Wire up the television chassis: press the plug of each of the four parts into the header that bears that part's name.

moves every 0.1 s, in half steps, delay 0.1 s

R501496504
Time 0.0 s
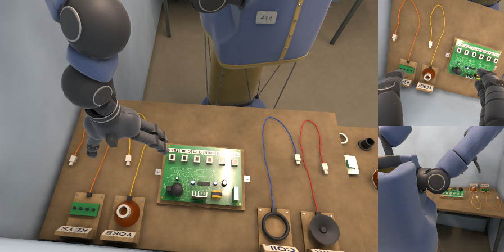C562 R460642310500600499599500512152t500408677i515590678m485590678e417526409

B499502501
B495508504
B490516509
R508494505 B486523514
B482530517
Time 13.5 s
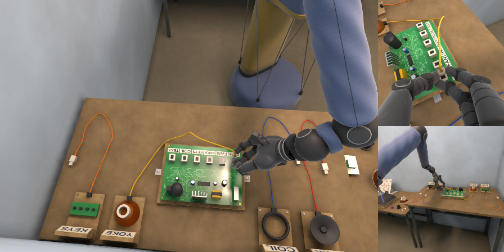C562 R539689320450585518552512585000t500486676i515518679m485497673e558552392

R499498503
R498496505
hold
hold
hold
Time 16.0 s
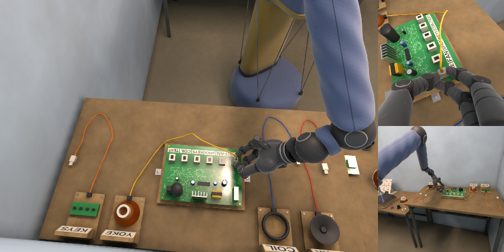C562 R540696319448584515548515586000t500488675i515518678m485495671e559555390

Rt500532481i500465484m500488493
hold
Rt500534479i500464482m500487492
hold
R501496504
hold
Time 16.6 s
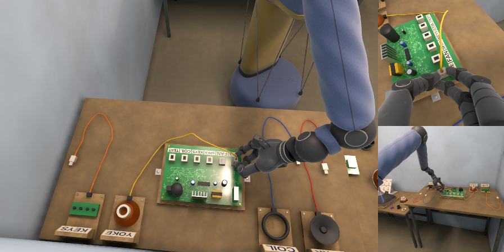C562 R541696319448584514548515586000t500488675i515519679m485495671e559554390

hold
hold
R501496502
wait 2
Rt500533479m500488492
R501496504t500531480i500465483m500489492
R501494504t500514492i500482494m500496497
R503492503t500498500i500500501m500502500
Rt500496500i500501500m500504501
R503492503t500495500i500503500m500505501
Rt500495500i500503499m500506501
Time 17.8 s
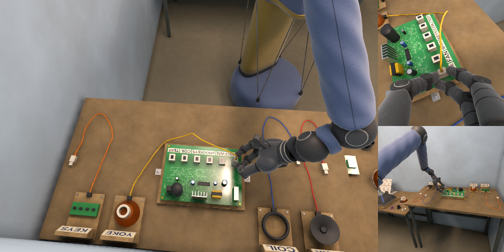C562 R541695319448584514548515586001t500485675i515521680m485497671e559554390

Rt500492500i500506498m500517503
Rt500494501i500504499m500519505
Ri500500499m500518505
Rt500498501i500497500m500511504
Rm500506502
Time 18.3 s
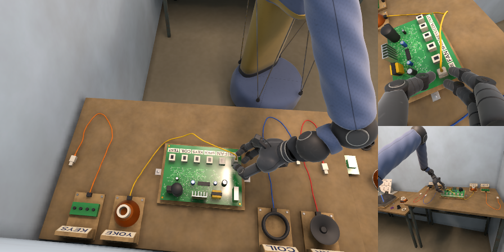C562 R541695319448584514548515586022t500477676i515525678m485518676e559554390

R509480501t500500501
R523460498
R535440495496502500500
R535430497492506495500t500499500i500501500m500502500
R528430500487510488500t500499500
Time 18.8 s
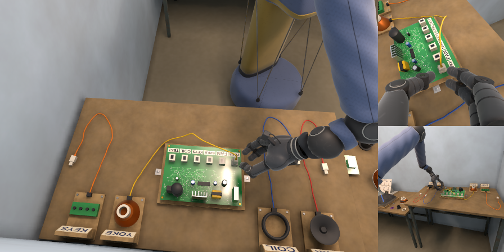C562 R546686318449585513549517585023t500476677i515522678m485521678e561550392

R515440505481516484500
R510450509475520480500
R514454509472522479500
R524460512472524479500
R539472517470524477500
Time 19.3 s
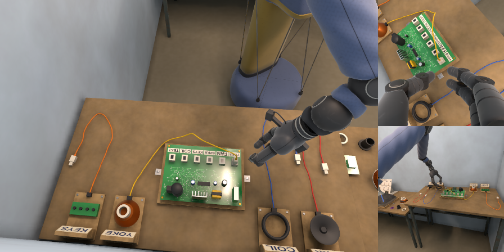C562 R551672318466594500566524571025t500475677i515523678m485523678e542542407

R547482520466526474500
R549488522466526473500
R550494523468526474500
R550502523468526474500
R551508521466526474500
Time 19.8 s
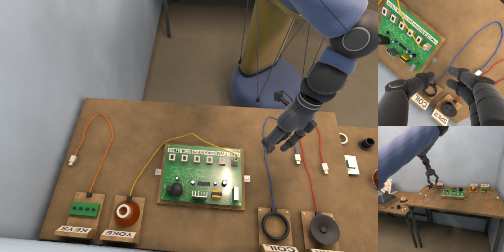C562 R564669323485596477586524544025t500475677i515523678m485523678e515549422

R549516522466526473500
R549520522466526473500
R547524522466526473500
R548526520466526474500
R546530519466524474500
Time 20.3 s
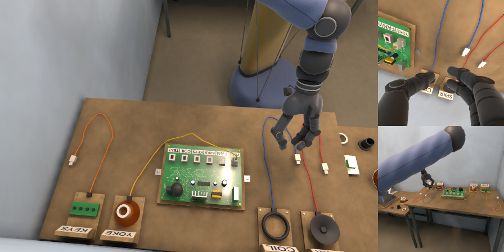C562 R578675327499586449598510515025t500475677i515523678m485523678e495570431

R546532519466524474500
R540536519469522476500
R536540516470522477500
R534542515472522479500
R528538513476518482500
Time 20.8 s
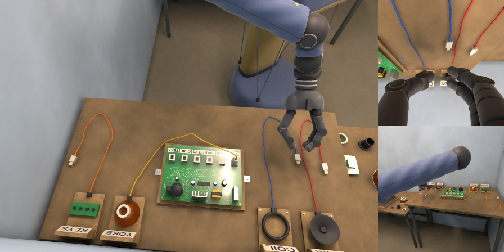C562 R588684330502567426599489492025t500475677i515523678m485523678e488594431

R523528508480514486500
R520524507482512488500e485624510
R520522507485512489500e490614508
R528522506482512488500e497602508
R522520507486510491500e498548505
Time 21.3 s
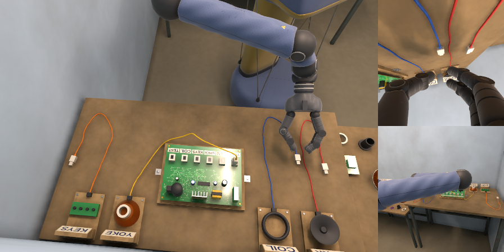C562 R593692332499554416595474483025t500475677i515523678m485523678e484623431

R511510506e500502504
Re496482500
hold
hold
hold
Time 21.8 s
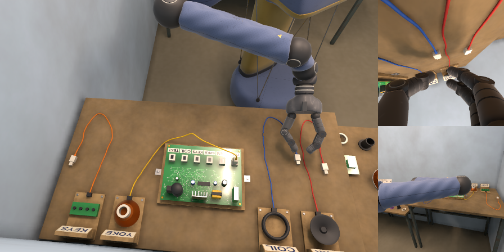C562 R594695332498550413594471481025t500475677i515523678m485523678e485632432

hold
R505494502
R508492503
hold
hold
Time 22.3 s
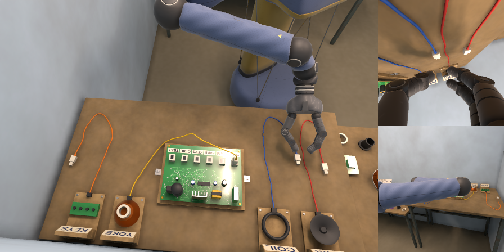C562 R595694332498550413594471481025t500475677i515523678m485523678e485634432

hold
R503512501500502500500
R501530497500504500500
R503536497
R501532497t500504500i500495500m500497500
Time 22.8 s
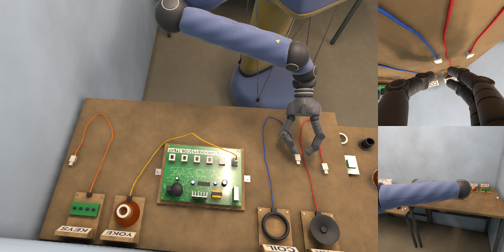C562 R594698332497550414593471480025t500475677i515523678m485523678e485638432

R503526501t500505500i500494500m500496500
R506520504499500498500t500505500m500496500
R503510503t500505500i500494500m500496500
R503502501t500505500i500494500m500496500
R503500503t500501500i500499500m500496501
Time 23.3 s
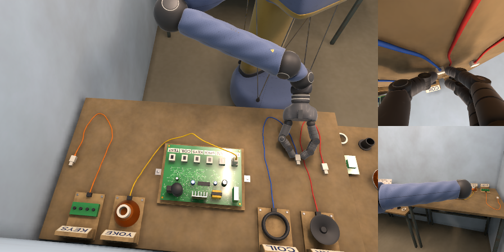C562 R594706331496550413593470479014t500481677i515517679m485519678e484637433

R503500503m500496500
Ri500500499m500495500
Rm500494500
R501498504m500495500
Rm500495500
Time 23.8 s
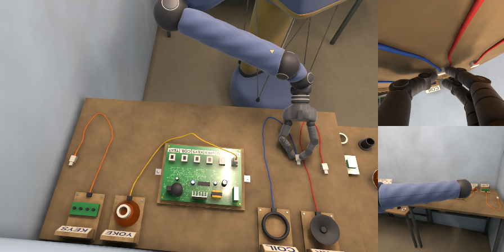C562 R594706331497550413593470479011t500481677i515518679m485512678e484637433

R503498503m500494500
hold
R503494503m500494500
R501478504504496505500t500508497i500493498m500495497
R499460503507494508500t500523489i500481492m500484491e506484487
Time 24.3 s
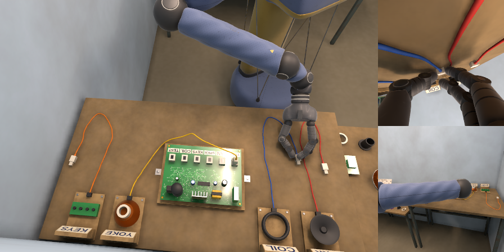C562 R594706331497550413593470479008t500481677i515518679m485506678e484636433

R495452504509492507500t500536480i500471486m500476485e505472490
R485452506512492508500t500536478i500467484m500477486e498428490
R474460510515492511500e500376489
R471458509515490511500e499352498
R474464510517490511500t500532480i500466483e502370510
